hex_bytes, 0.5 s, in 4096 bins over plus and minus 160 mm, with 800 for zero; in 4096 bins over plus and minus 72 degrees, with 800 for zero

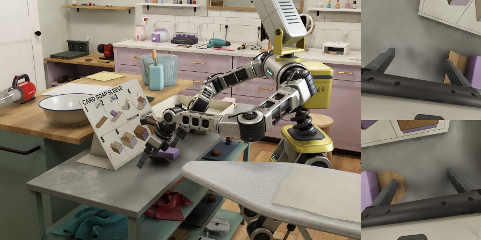R -11 685 1757, -47 86 20, 36 -2 93, 110. L -123 643 1463, -48 87 16, 36 3 93, 110. Base. Camera 702, 0 32 95, 100 0 0

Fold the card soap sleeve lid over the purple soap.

8008008008008008000006BF72A8F6800800800001800800800
